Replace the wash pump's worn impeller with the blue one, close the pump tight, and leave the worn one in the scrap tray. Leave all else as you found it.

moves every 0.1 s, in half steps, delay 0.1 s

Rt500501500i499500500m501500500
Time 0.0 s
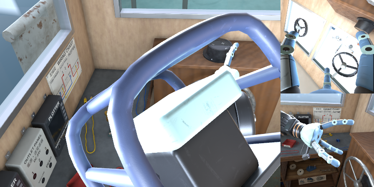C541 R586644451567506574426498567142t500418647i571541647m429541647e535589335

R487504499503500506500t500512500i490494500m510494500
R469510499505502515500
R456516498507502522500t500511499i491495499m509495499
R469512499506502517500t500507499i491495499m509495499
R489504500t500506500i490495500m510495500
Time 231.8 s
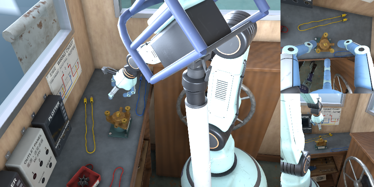C541 R467683470456585528555501583060t500462647i533519647m467519647e559588412

hold
hold
hold
hold
hold
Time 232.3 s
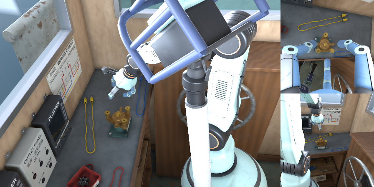C541 R467683470456585528555501583060t500462647i533519647m467519647e559588412

done
